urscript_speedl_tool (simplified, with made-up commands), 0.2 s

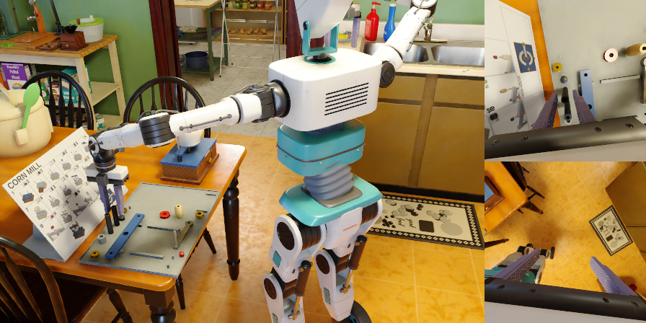R 383 517 1841, 0 100 0, 86 0 51, 128. L -460 899 1290, 0 100 0, 97 0 -24, 39. Base. Camera 1732, -1 49 87, 100 3 0

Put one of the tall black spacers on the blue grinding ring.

right: speedl(in_tool([0.000, 0.000, 0.000, 0.00, 0.00, 0.00]), a=5)
right: rq_move(0)
left: speedl(in_tool([0.001, 0.001, 0.002, 0.00, 0.00, 0.00]), a=5)
left: rq_move(255)
set_base([0.000, 0.000, 0.00])
